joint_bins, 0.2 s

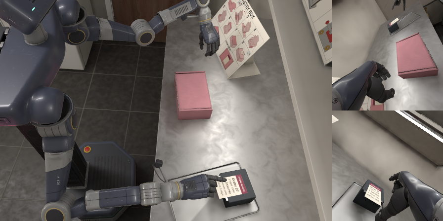R joints 90 45 -86 96 63 -23 -17, 572 -358 155, 61 9 -79, 78 10 62, 71, tips 15 -12 123, 15 106 124, 6 43 75, -10 40 66, -21 39 60. L joints 20 72 4 30 32 -98 -81, 646 310 172, -1 1 -100, -42 91 2, 33, tips 15 -23 124, 21 -71 125, 4 -71 125, -12 -72 121, -28 -74 109. Torso joints 639. Base. Camera 373 -672 1130, 5 55 -83, 100 -6 2

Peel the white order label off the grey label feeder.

130 127 125 127 132 133 123 184 128 133 129 128 124 129 128 128 128 128 128 128 128 128 128 128 128 128 128 128 128 128 90 128 128 128 128 128 128 128 128 128 128 128 128 128 128 128 128 128 128 128
